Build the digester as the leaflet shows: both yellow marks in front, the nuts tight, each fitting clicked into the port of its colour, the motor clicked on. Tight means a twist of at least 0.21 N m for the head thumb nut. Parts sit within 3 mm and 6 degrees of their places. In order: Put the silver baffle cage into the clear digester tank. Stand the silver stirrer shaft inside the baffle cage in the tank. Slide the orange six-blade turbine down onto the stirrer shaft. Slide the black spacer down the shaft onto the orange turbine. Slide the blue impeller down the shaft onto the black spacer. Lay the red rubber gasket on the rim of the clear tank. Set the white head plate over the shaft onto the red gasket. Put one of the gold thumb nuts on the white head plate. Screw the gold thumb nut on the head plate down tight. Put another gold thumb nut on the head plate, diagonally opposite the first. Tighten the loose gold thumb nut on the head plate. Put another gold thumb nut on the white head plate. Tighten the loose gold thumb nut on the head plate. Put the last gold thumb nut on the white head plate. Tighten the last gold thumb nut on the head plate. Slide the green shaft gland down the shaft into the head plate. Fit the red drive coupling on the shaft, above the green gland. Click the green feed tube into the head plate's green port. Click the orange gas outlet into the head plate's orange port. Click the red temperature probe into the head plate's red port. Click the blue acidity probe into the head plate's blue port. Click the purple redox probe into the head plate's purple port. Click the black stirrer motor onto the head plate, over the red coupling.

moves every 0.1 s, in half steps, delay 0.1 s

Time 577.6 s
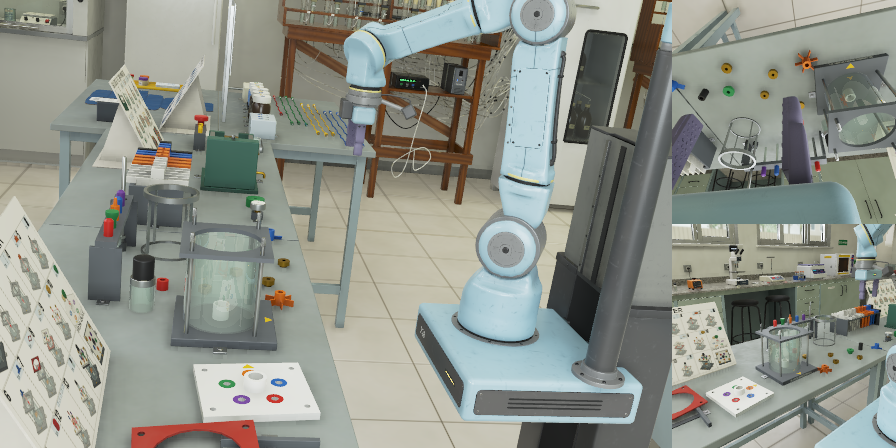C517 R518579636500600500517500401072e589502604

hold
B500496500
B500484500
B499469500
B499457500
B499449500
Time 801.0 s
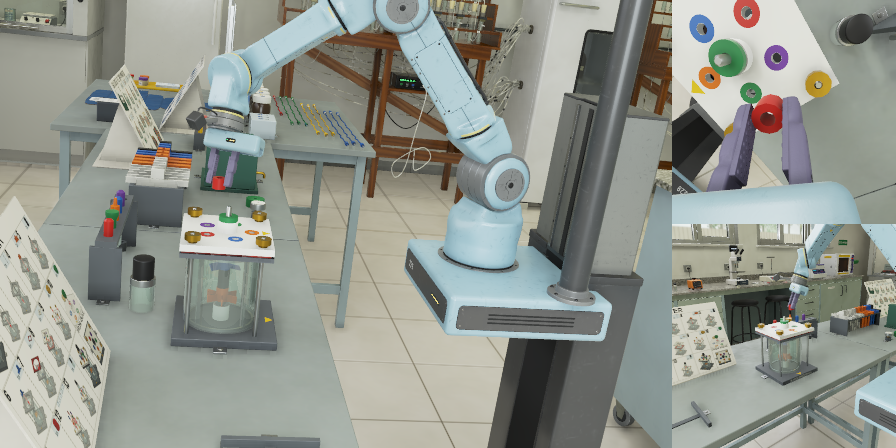C517 R456594600492593465403500524022e530503616

R521508484
R508504494500500500500
R500500500
hold
hold
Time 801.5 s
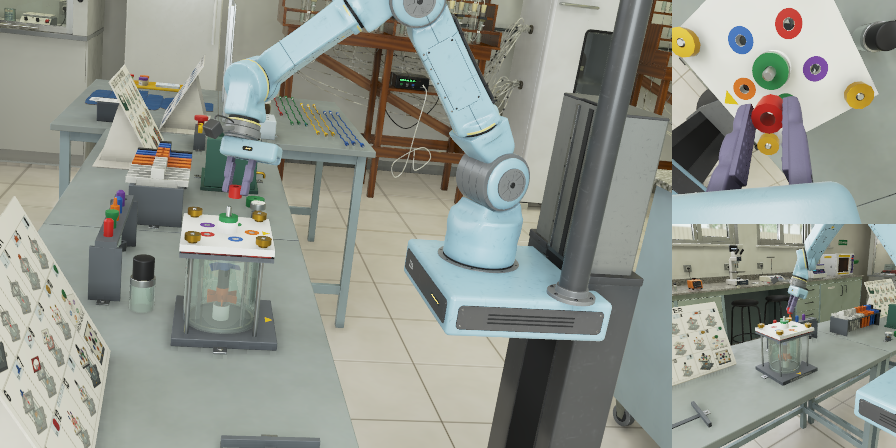C517 R462595595492593465403500524022e534501614

hold
R497502484
R494506472
R494512472500502500500
R495516480
R497518488
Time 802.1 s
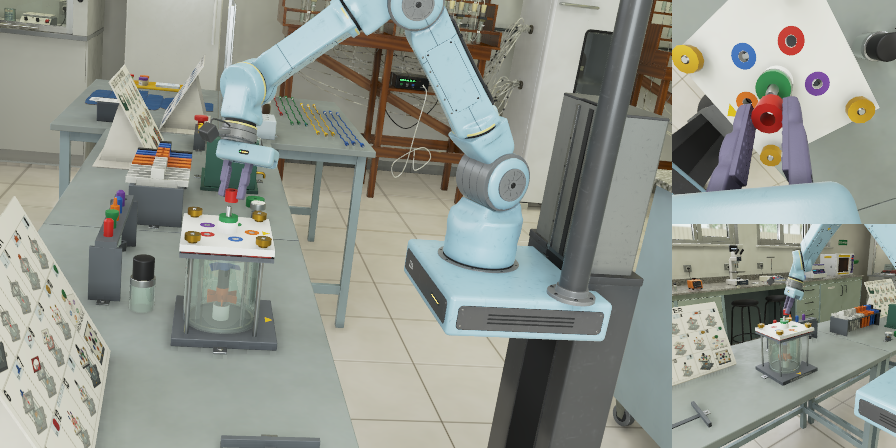C517 R461597591492594466403500525022e533502612

R500520496
R500520500
R501518502
R500512500
R500504500
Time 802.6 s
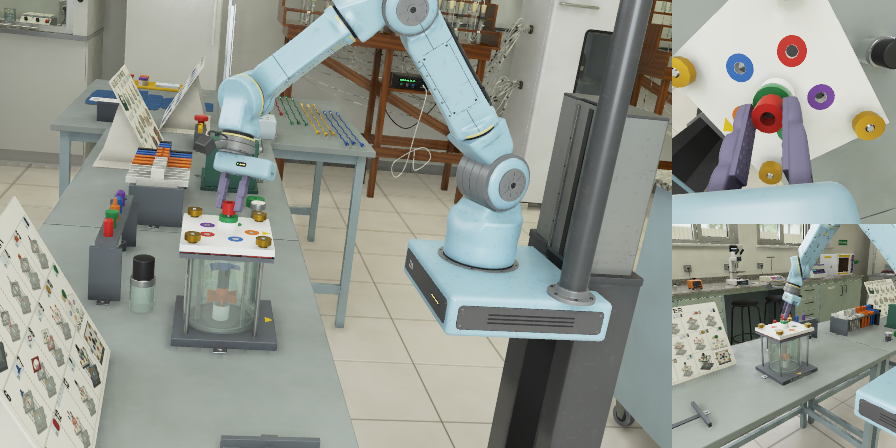C517 R460602589491593465403500525022e530504610

hold
hold
R500500500500500500510
R500500500500500500509
hold
hold
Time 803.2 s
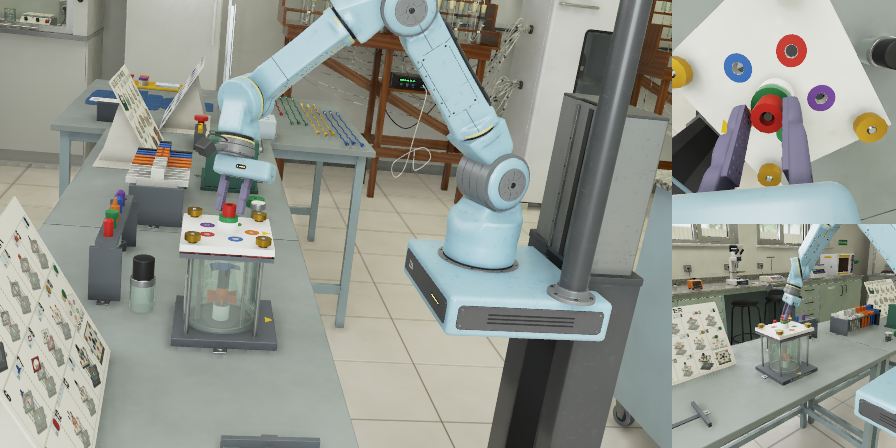C517 R460602589491593465403500525032e530505610

R500492500
R496480502
R494470505
R492466510500502500500
R475476523498506501511
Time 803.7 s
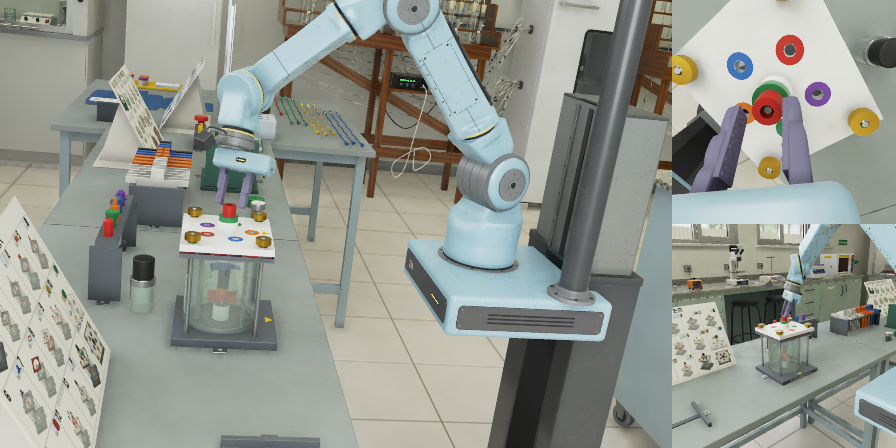C517 R460599590491593465403500525032e531504611

R443494540498512501500
R413510556498518501500
R399518562496522502500
R390520567496524502500
R384524569496524502500
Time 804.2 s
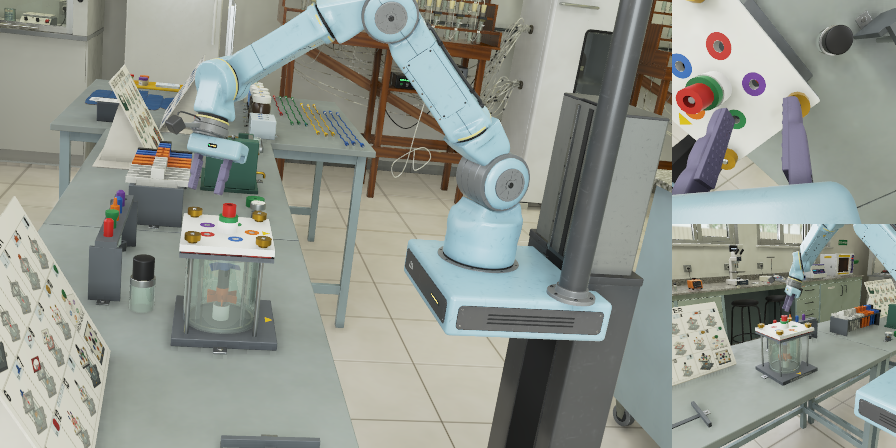C517 R443597601486593465407500537043e521510615

R385528566497522503500
R387528566495522504500
R392530561495522504500
R402532554497520503500
R414532542497518503500
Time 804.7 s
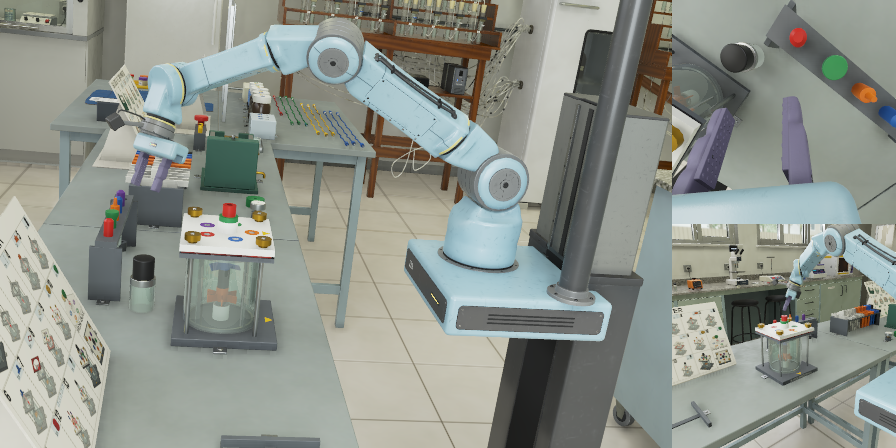C517 R412605620477591466417501556043e501533624

R437530527499512503500
R462526513499508503500
R482514504
hold
hold
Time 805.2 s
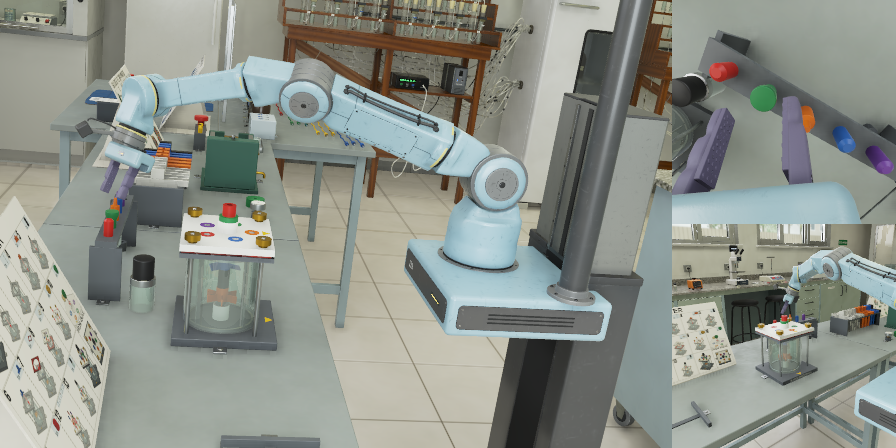C517 R398612627473590467424501565043e492551631

R499500498
hold
hold
R506516499
R511532499
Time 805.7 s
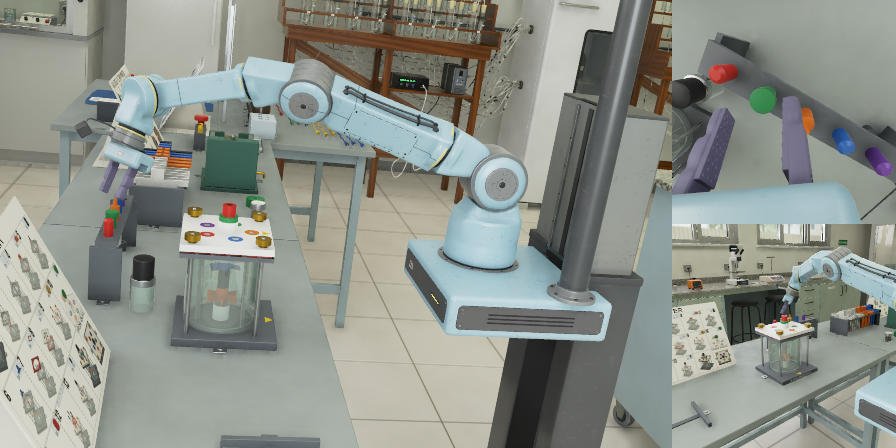C517 R398612627472590467424500565043e492551631

R508542494
R504544489
R500534487
R501520488
R502510495
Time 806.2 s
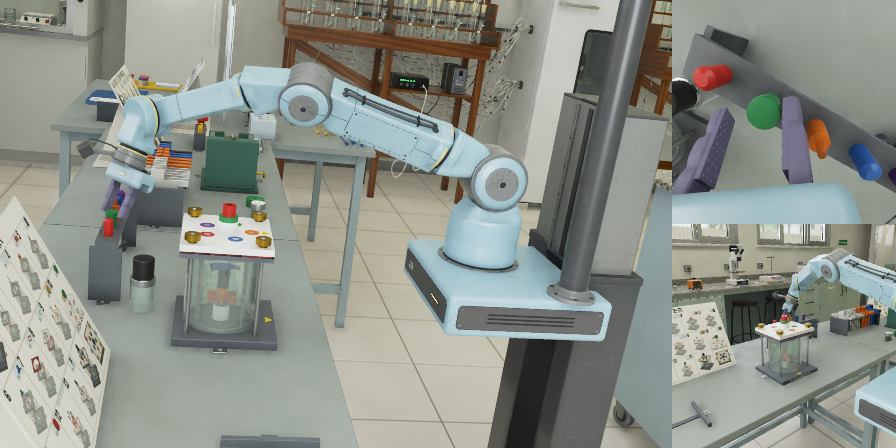C517 R399622625472590467424500565043e491553629

hold
hold
R500500500500500500474
hold
hold
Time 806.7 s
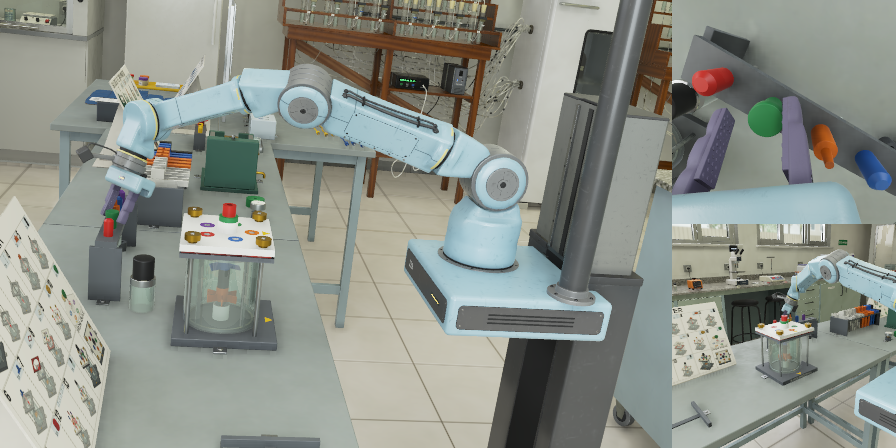C517 R400623624472590467424500565042e491553629

hold
hold
hold
R500498500
R500488500500500500490
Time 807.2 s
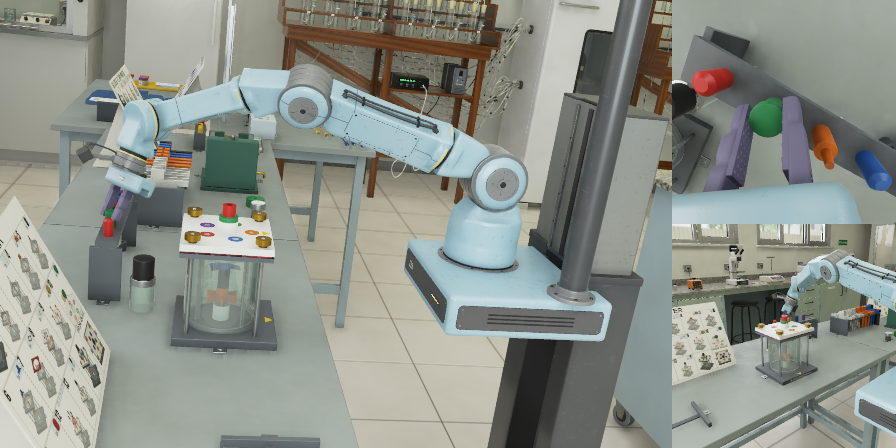C517 R400623624472590467424500565024e491553629

R500476500
R500458500
R500442500
R500424500
R500422500
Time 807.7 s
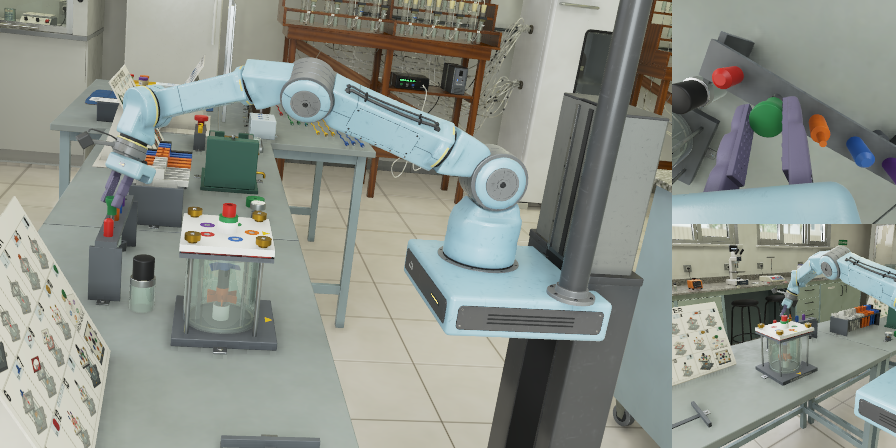C517 R399614624472590467424500565024e492549629

R500438500
R501460502
R500482500
R500494500
hold
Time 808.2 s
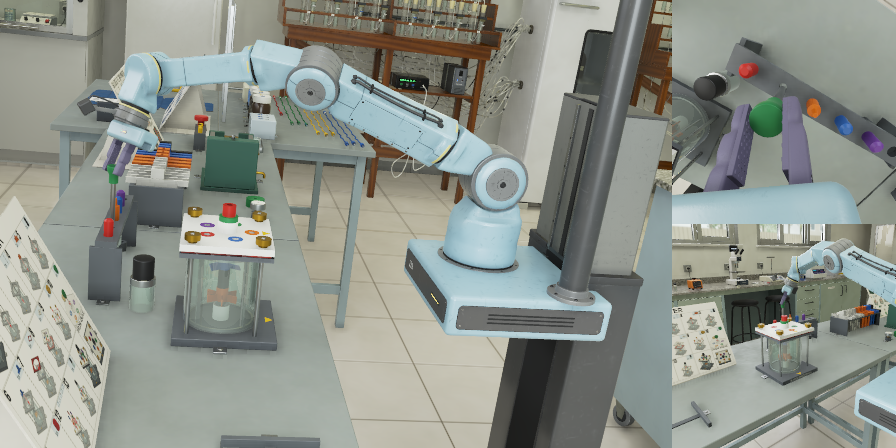C517 R400600624472590467424500565024e494544630

hold
R513488494500496500500
R530474488500492500500
R556450478500486500500e538430473
R577436471500478500500
R591428464500474500500
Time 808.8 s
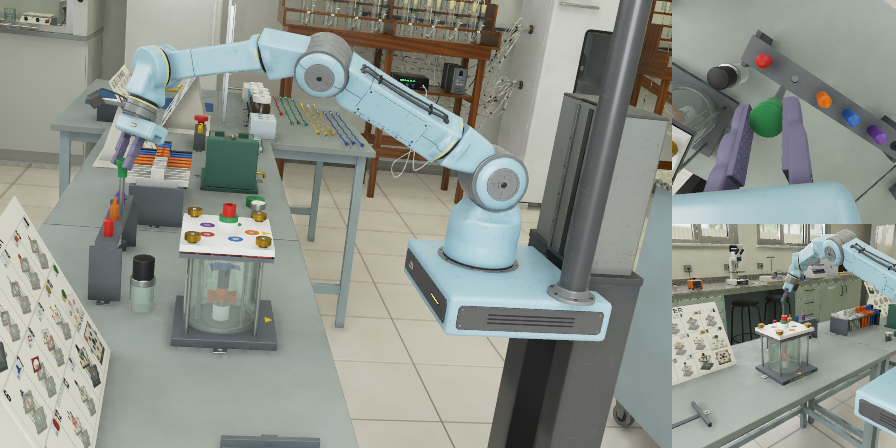C517 R406594622474590465420500560024e499535626

R600430463499474498500
R607438459501472497500
R612448457501470497500
R614470456499472498500
R616494455499472498500
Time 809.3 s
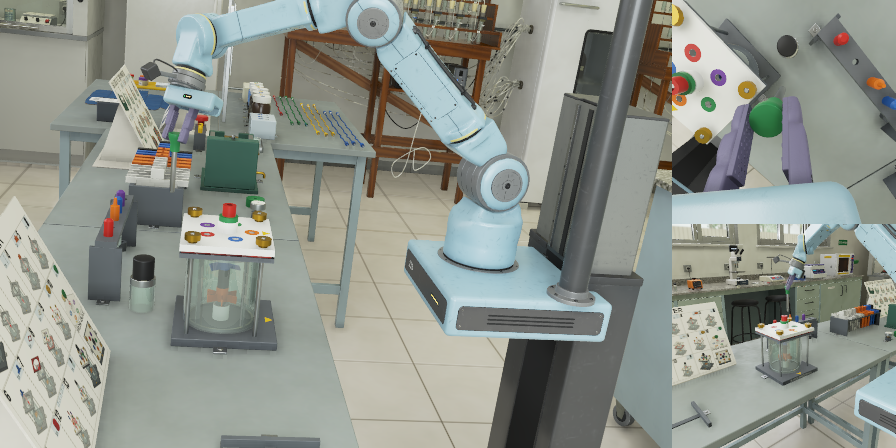C517 R433577610483590460407499537024e520509621

R614518456502472499500
R603534461502476499500
R568538475499484498500
R536534488499490498500
R513520494
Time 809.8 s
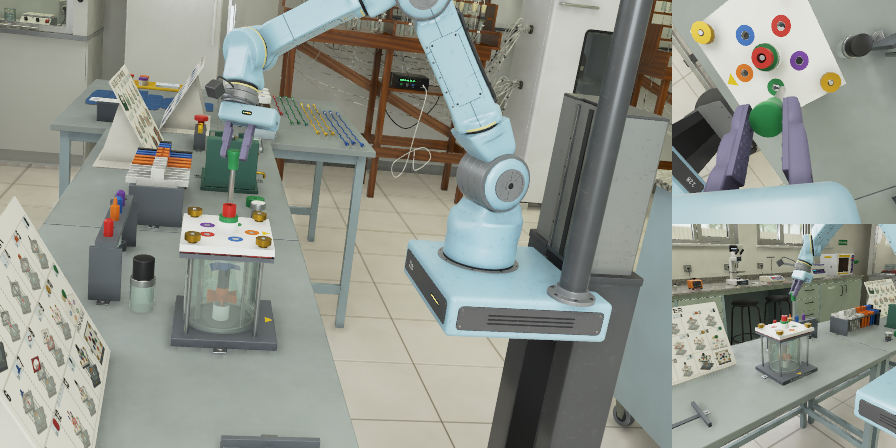C517 R460581600492590457401499516024e537498620

hold
hold
hold
R500510500502498499500
R501520502
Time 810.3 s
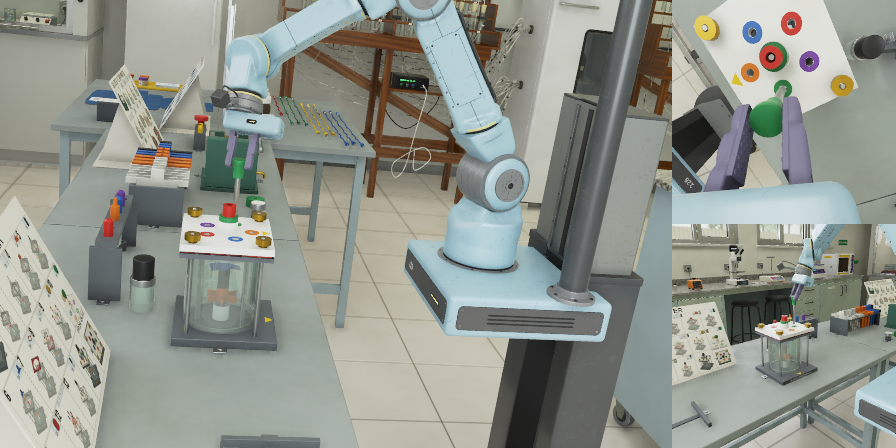C517 R462584599493590457401499514024e537498620

R500526500502500499500
R500530500
R500550500
R500572500
R500574500
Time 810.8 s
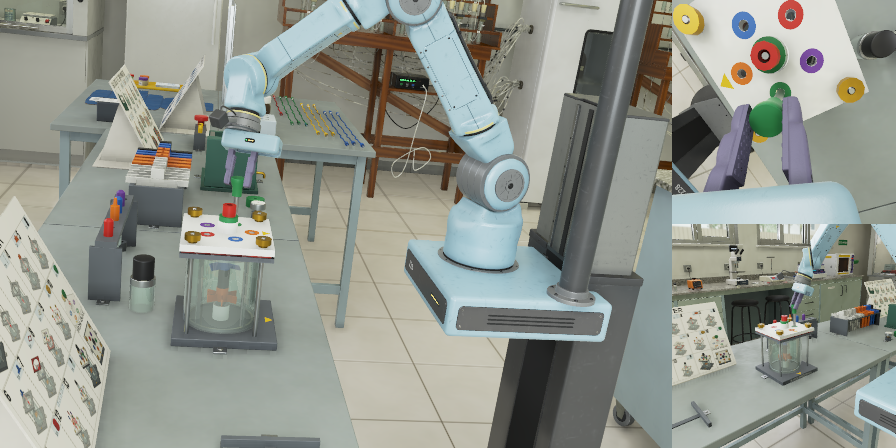C517 R462595599494591458401500514024e533500619

R500558500
R501540502
R500528500
R500520500
R500522500
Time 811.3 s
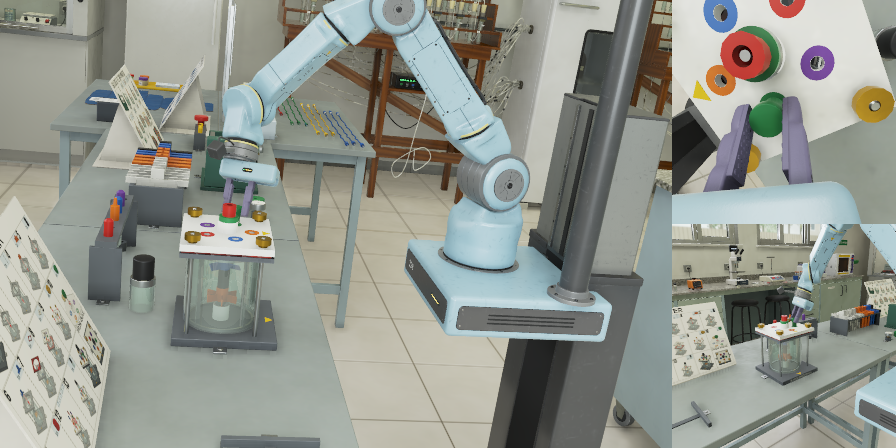C517 R462606599494590458401500514024e526505618

R500524500
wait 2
R500508500
R500496500
R500494500
hold
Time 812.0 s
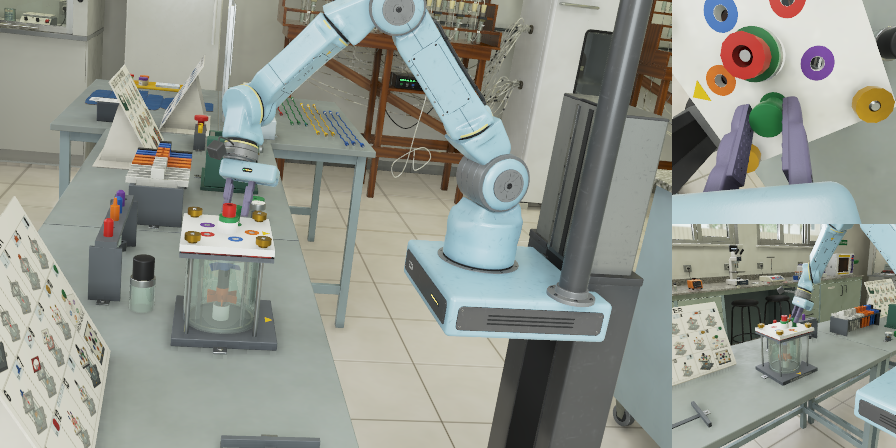C517 R462606599494591458401500514024e526505618

hold
R500494500500500500510
hold
hold
hold
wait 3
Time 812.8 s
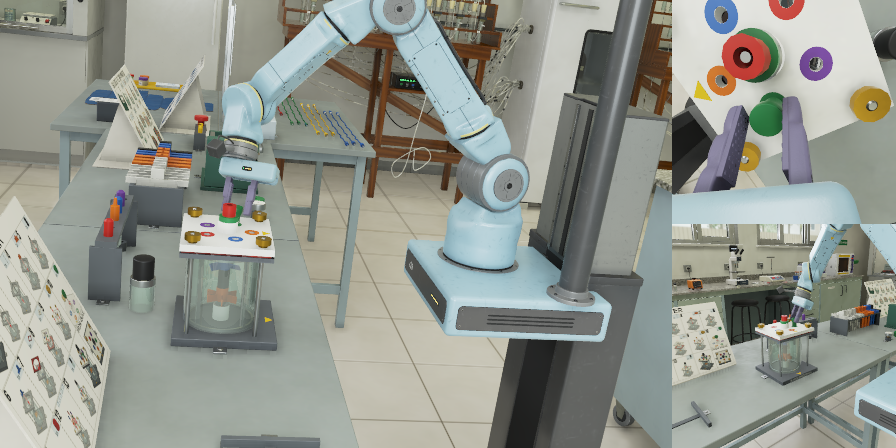C517 R461606599494591458401500514034e526505618

hold
R501492502
R496480502
R495468504
R493464510500504500500
R476474524500510500500
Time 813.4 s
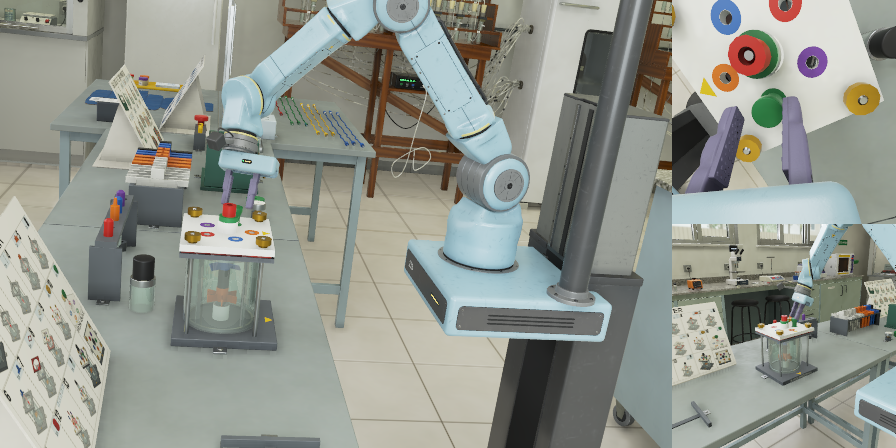C517 R461601600494591458401500514034e528504618

R446492540500516500500
R417508554500524500500
R399516562499528498500
R389520569500530500500
R387524570500532500500
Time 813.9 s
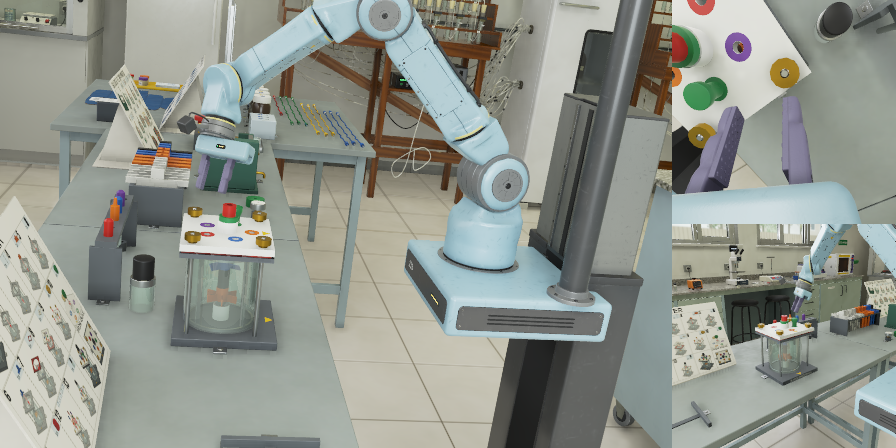C517 R444600612487591460405501531034e520510621

R386522568499534503500
R388522567499532503500
R390522567501530502500
R400522560501528502500
R414518553499524503500
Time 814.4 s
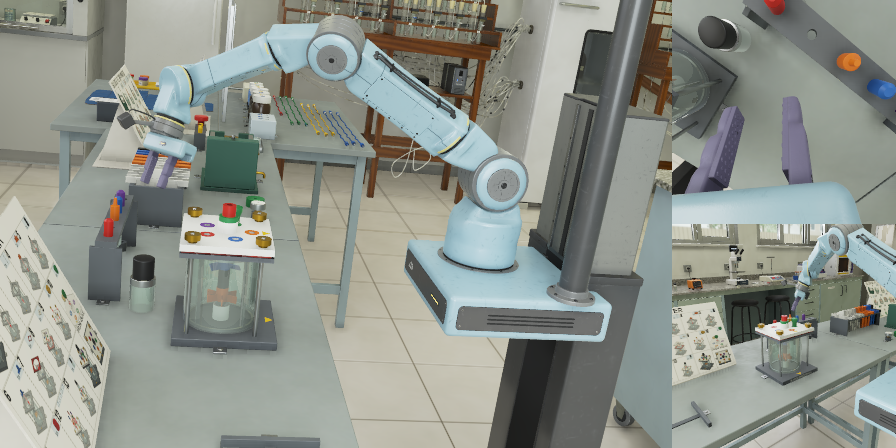C517 R414606631476591465418501558034e501532629

R434514539499518503500
R455510527499512503500
R478504510501506502500
hold
hold
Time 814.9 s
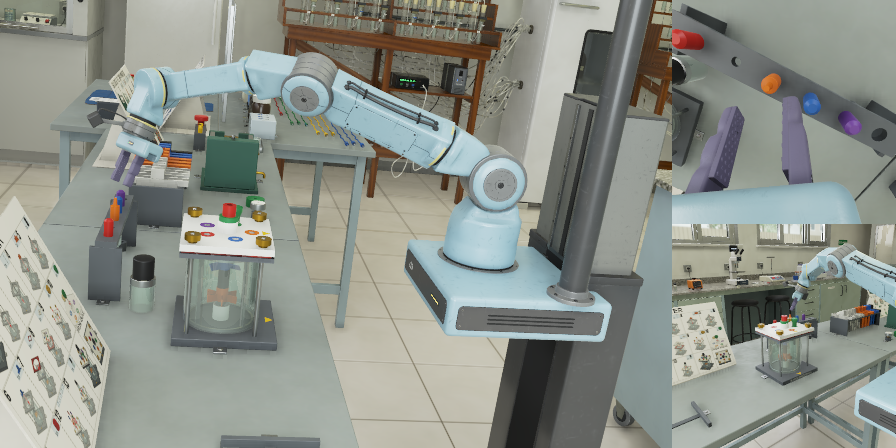C517 R399609641471591469428500569034e492549636

hold
R501514497
R500530496
R500546491
R499556489
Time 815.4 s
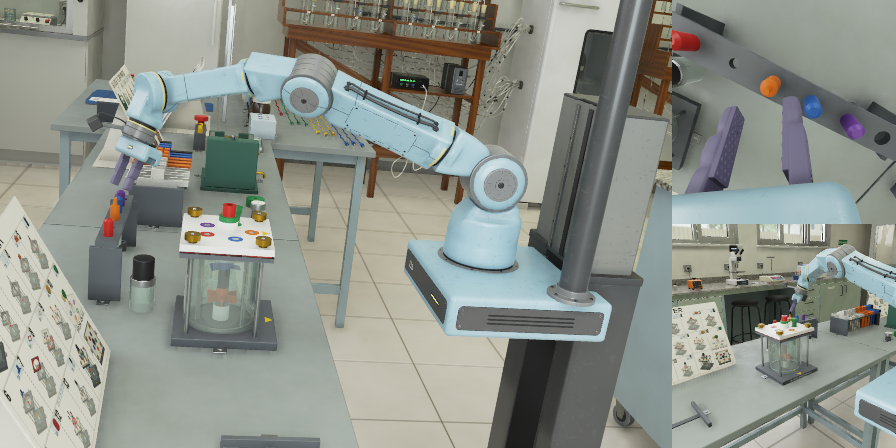C517 R399612640471590469428500569034e492549636

R497552488
R494542487
R497530488
R499518489
hold
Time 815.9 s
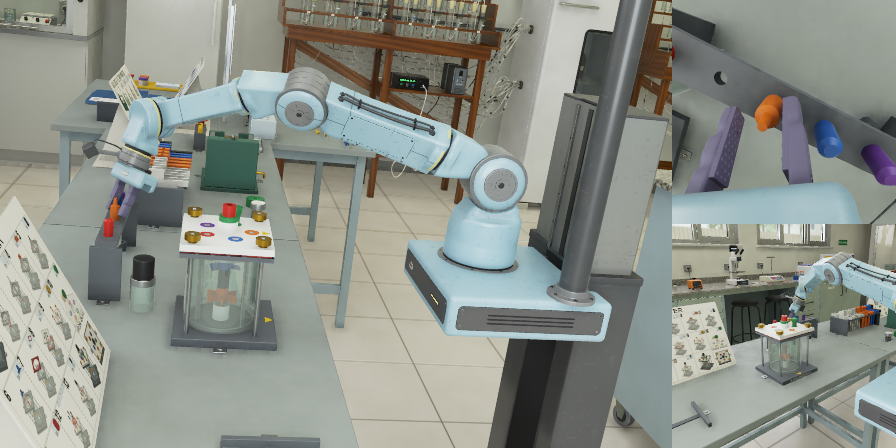C517 R398625637471591469428500569034e490556634

hold
R500500500
R500500500497500499475
hold
R500500500500500500500
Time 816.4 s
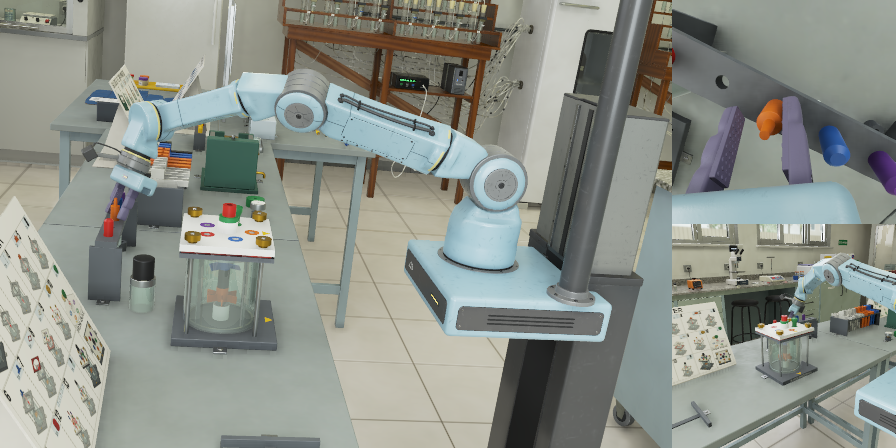C517 R398626636471590468428501569031e490556634

hold
hold
hold
hold
hold
R500492500
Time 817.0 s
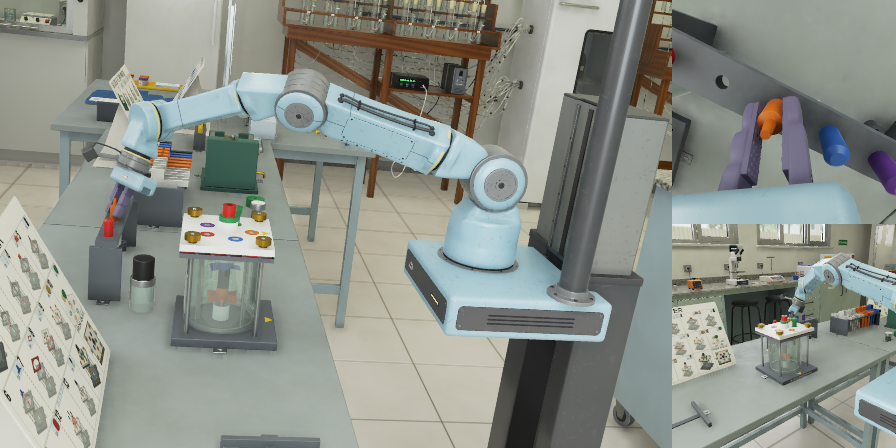C517 R398625636471590469428501569016e490556634

R500480500
R500468500
R500462500
R500470500
R500486500
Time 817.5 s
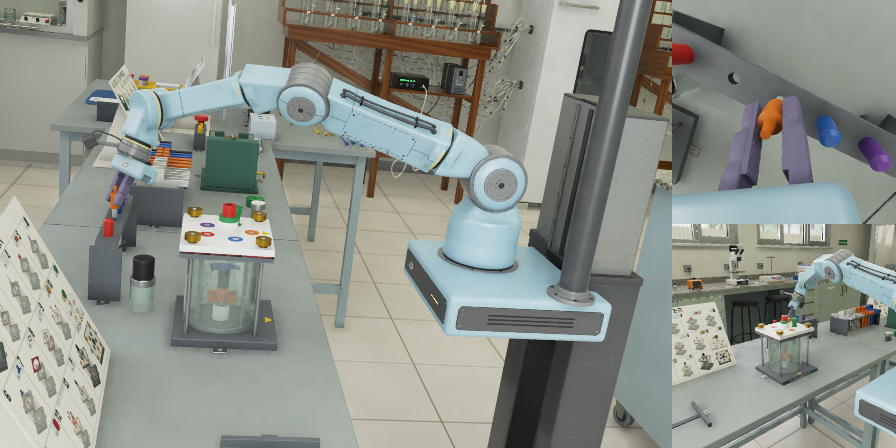C517 R398618636471590469428501569016e491553634

R500498500
hold
hold
R514494491500498500500
R533484480500496500500
R556466465500494500500
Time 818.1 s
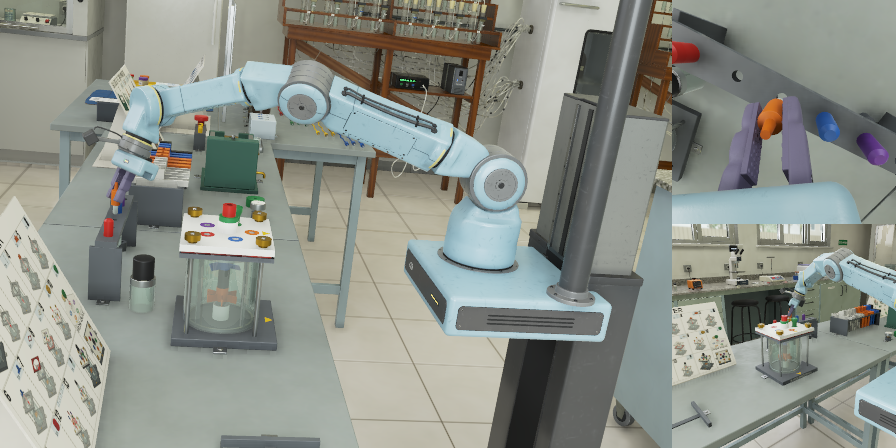C517 R399617635471590468427501569016e492551633

R576456456500490500500
R590448447500488500500e561398452
R596446445499488498500
R598446441499488498500
R600446440501488497500
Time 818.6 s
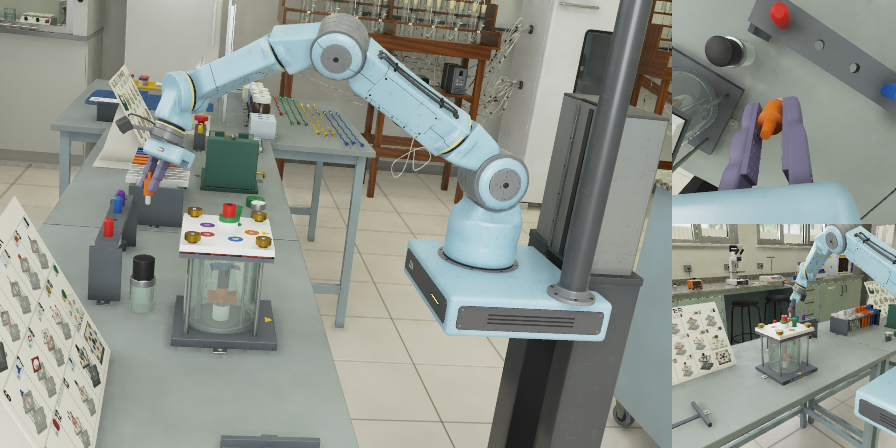C517 R420605623473590466421500562016e506525622

R598446441501486497500
R598446441499486498500
R600450440500486500500
R602458439500486500500
R603474437499486498500
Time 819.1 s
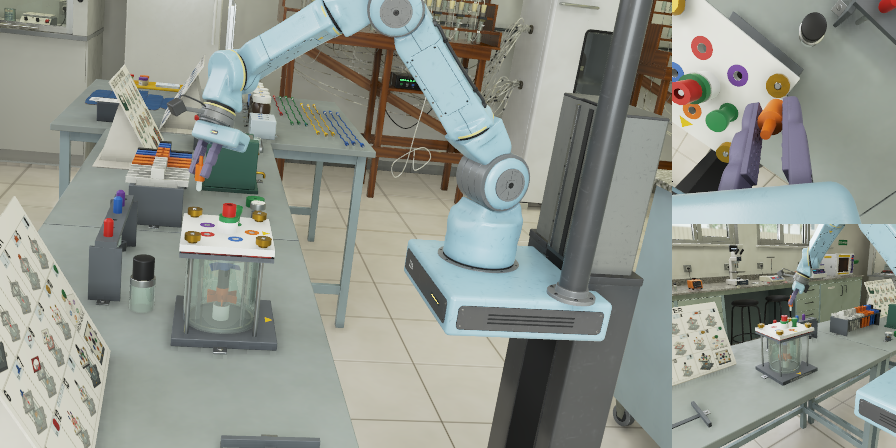C517 R447591606477590463414500552016e529504616

R600496440499486498500
R582532449499486498500
R556562465502488499500
R529564482502492499500
R513548494
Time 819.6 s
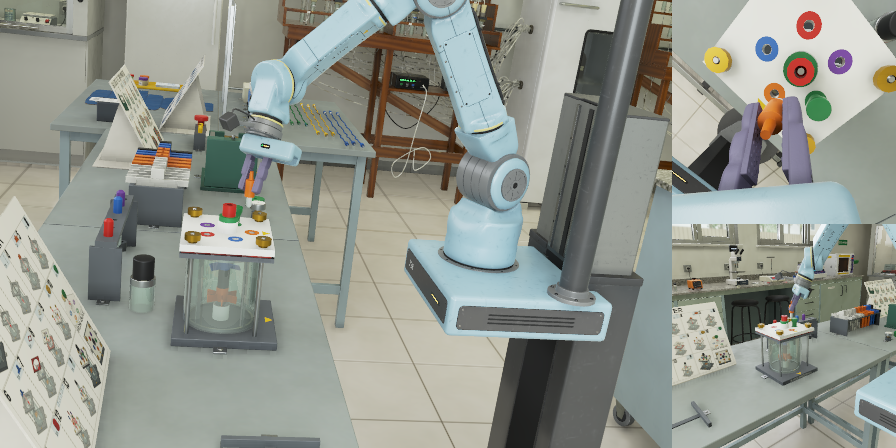C517 R470595591483590460409500540016e542496614

R503526501
hold
hold
hold
R499508498
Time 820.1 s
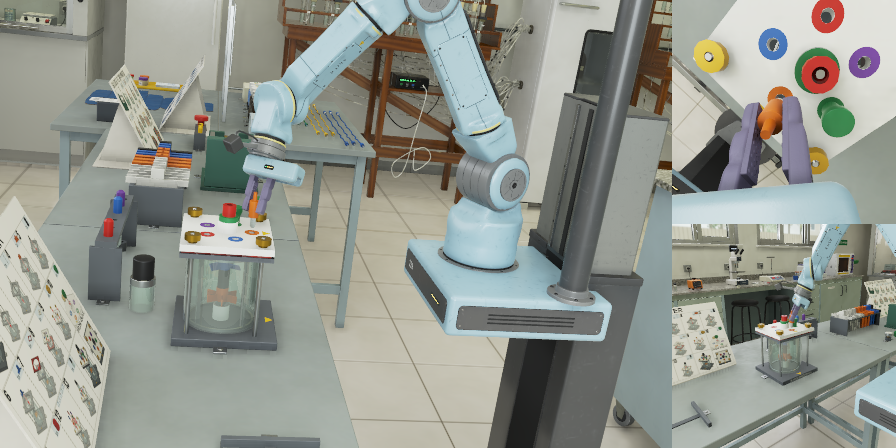C517 R472601591483590460408500539016e539498613

R501516497
R500520500
R500518500498500501500
R500520500
R500522500
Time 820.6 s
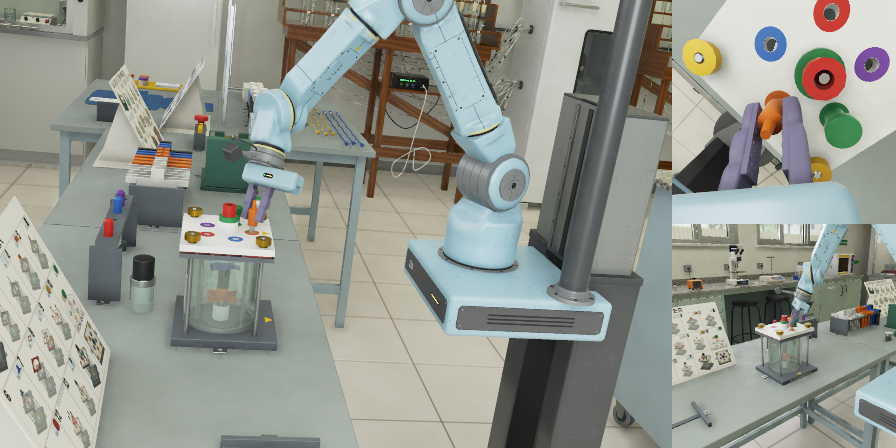C517 R472606590483590460408500539016e537500612

R500522500
R500522500
R500518500
R500522500
hold
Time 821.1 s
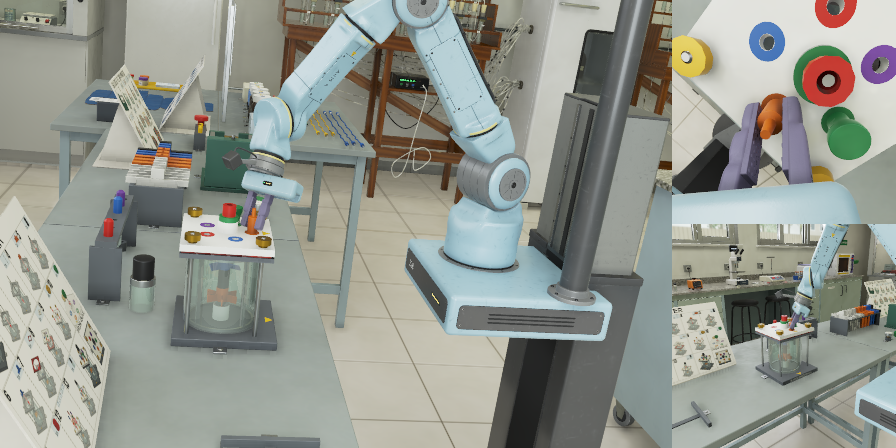C517 R472609590483590459408501539016e534501612

hold
R500508500
R500496500
R500494500
R500492500
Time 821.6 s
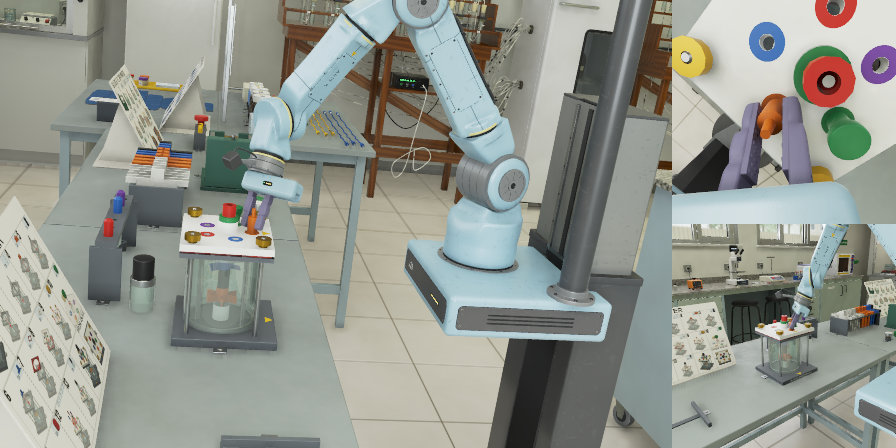C517 R472609590483590460408500539016e534501612

hold
hold
R500492500500500500510
hold
hold
hold
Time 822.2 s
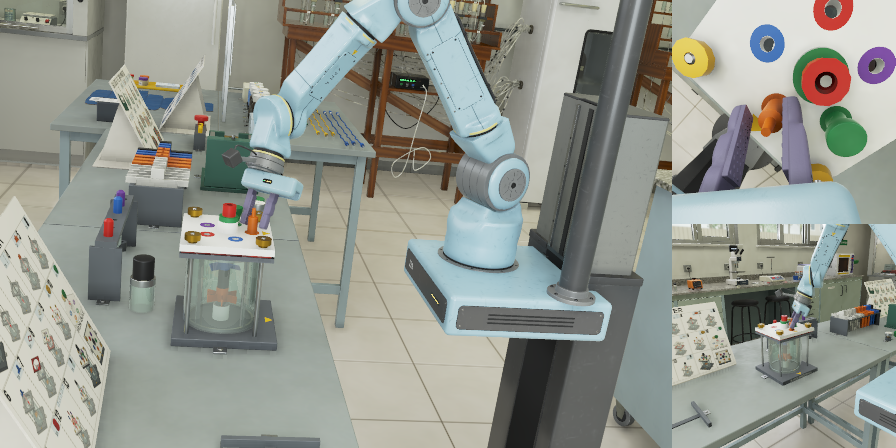C517 R471608590483590460408500539026e535501612

R500494500
R498482501
R498460505
R502438510
R497434517500502500500
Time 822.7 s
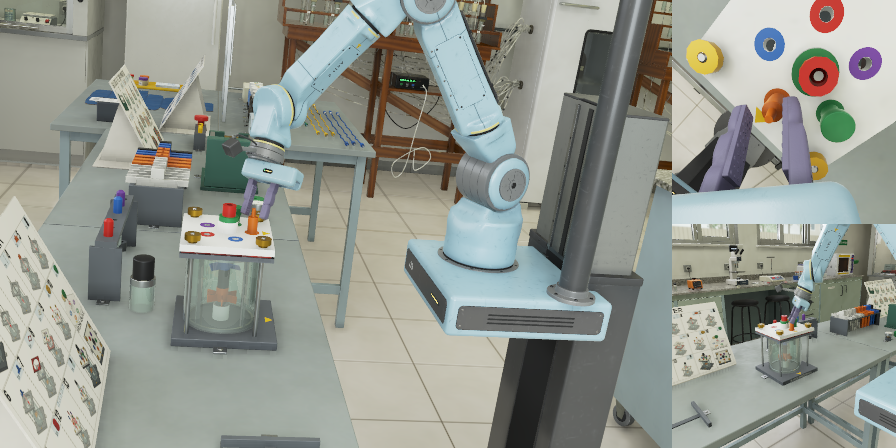C517 R471601591483590460408500539026e538499613

R483454521
R453482526500506500509
R417502534500510500500
R392514537502510499500
R383522537500510500500
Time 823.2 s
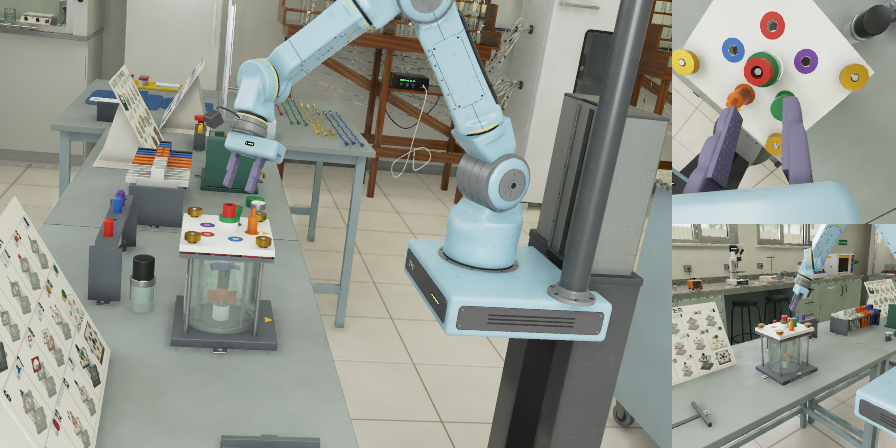C517 R458594599481590461410500544035e537499615

R382526535500510500500
R380530536500510500500
R376534533501510502500
R378534532501512502500
R386534529501512502500
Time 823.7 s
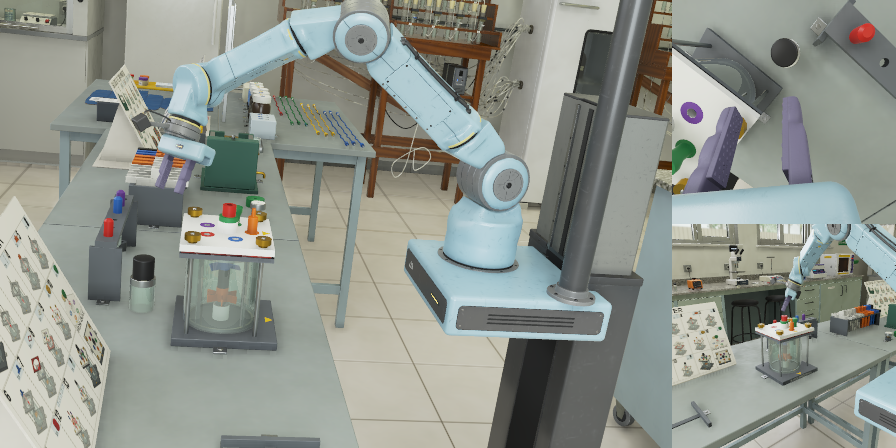C517 R426602609478590463415501552035e513518616

R396534524499510503500
R412534519499508503500
R436532510
R461526501498502501500
R483512497
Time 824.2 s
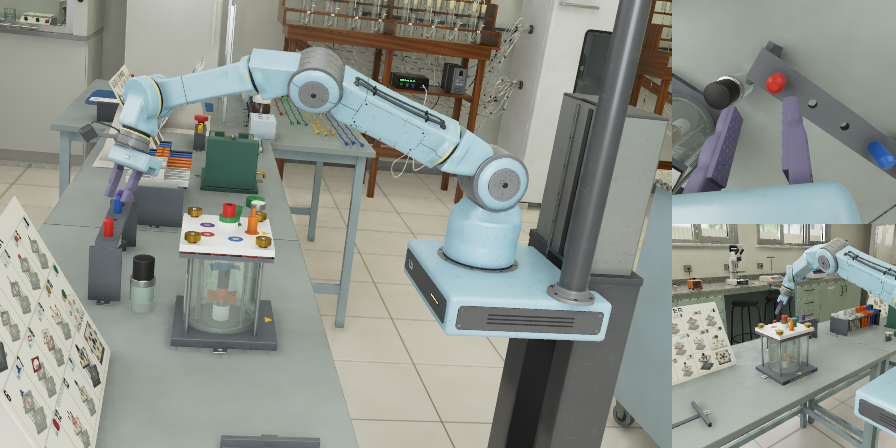C517 R403611614476591465419501558035e495544622

R496504500501502502500
hold
hold
R501520497
R504542494
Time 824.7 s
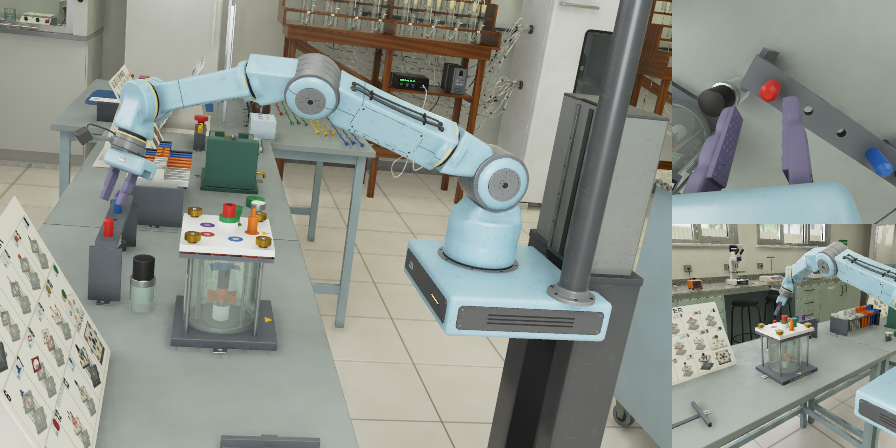C517 R402612614475590465419500559035e494547623

R502554490
R501552488
R500540487
R501524488
R501512493
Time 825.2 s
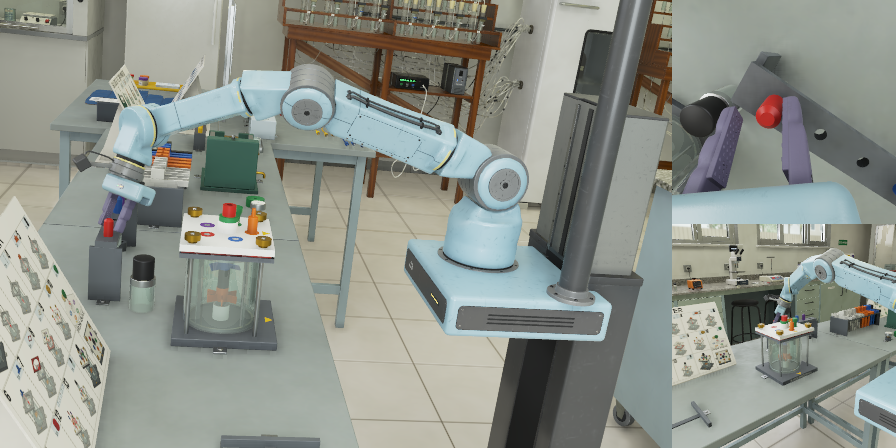C517 R402624611475590465419500559035e493552621

hold
hold
R500500500500500500474
hold
hold
hold
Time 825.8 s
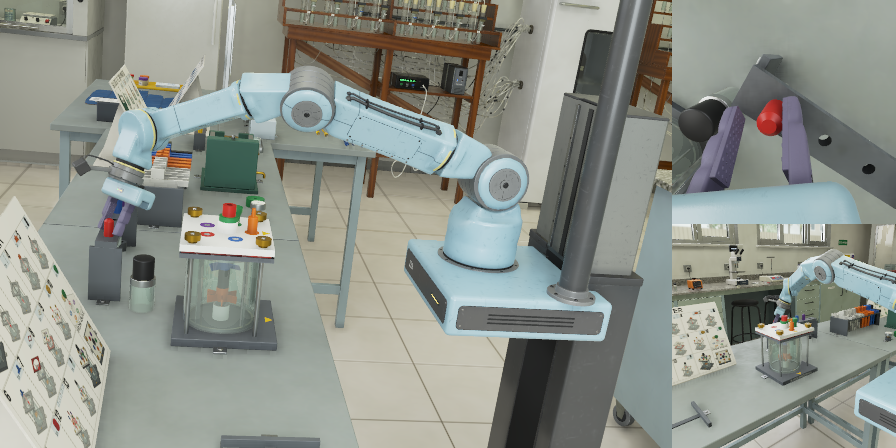C517 R402625611475590465419500559029e492553621

hold
hold
R500496500
R500484500
R500468500
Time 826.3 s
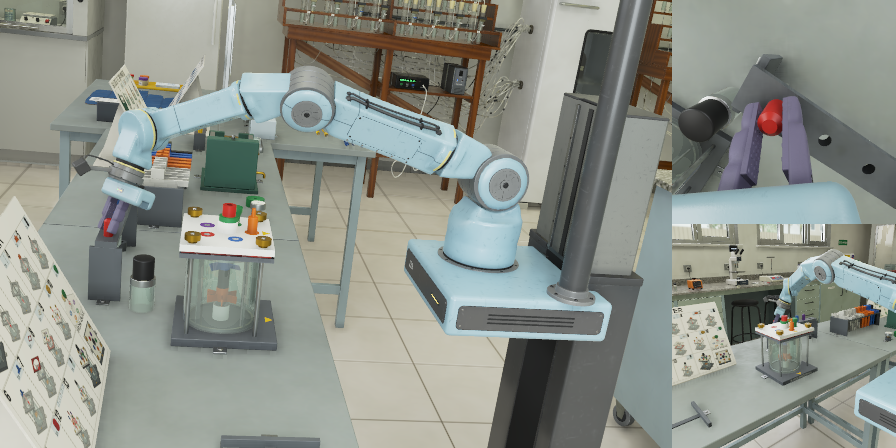C517 R402625611475590465419500559016e492553621

R500442500
R500418500
R501402502
R501404502
R501422502
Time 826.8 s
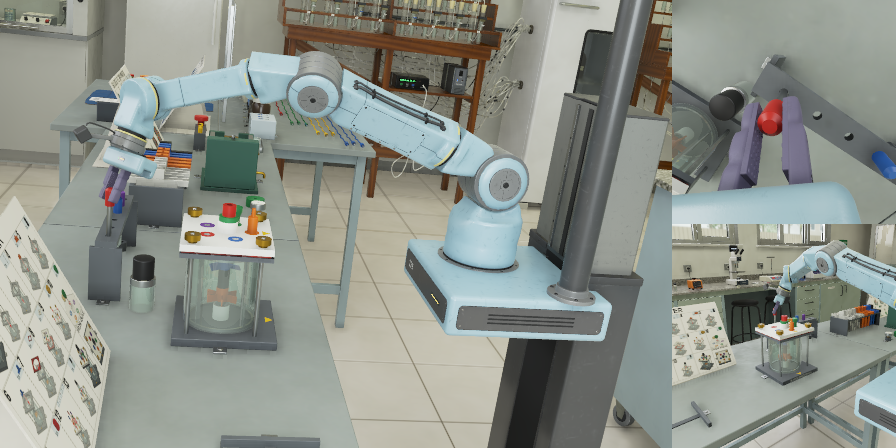C517 R402608611475590465419500559016e495545621

R500446500
R498474501
R500490500
R500500500
hold
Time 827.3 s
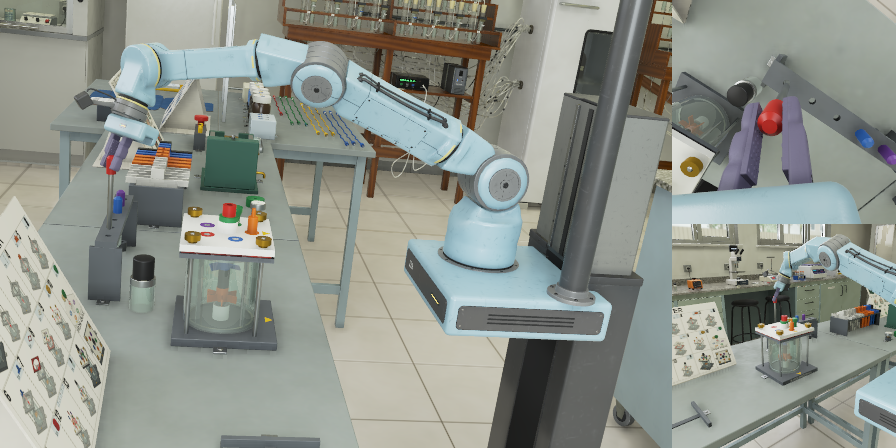C517 R402595611475590466419500559016e497541623

R501498497
R506482495500498500500
R519464489500496500500
R545446474500492500500
R572432460500490500500
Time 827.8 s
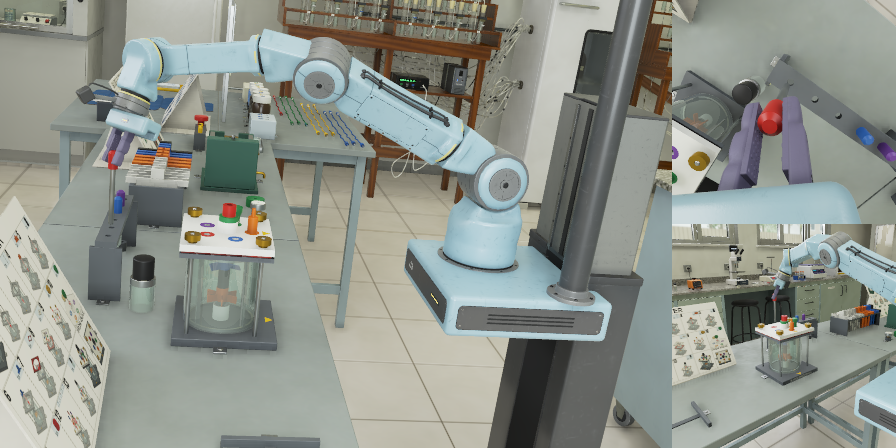C517 R404591610475590465419500558016e498538622

R593432448500488500500e579402457
R604446443499486498500
R610468438499486498500
R614488436502486499500
R613506434502486499500
